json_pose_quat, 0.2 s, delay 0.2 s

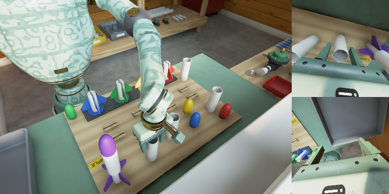R 478 -254 249, 0 0 -100, 0 -100 0, 110. L 653 216 100, 0 0 -100, 15 -99 0, 57. Base. Camera 910 68 620, -63 30 -71, 43 90 1
{"right": {"position": [0.478, -0.254, 0.249], "rotation": [0.001, 1.000, 0.000, -0.001], "gripper": 0.110}, "left": {"position": [0.653, 0.216, 0.100], "rotation": [0.001, -0.997, -0.073, 0.000], "gripper": 0.057}, "base": [0.000, 0.000, 0.000]}

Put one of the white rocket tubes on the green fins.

{"left": {"position": [0.653, 0.217, 0.102], "rotation": [0.002, -0.997, -0.074, -0.001], "gripper": 0.017}}
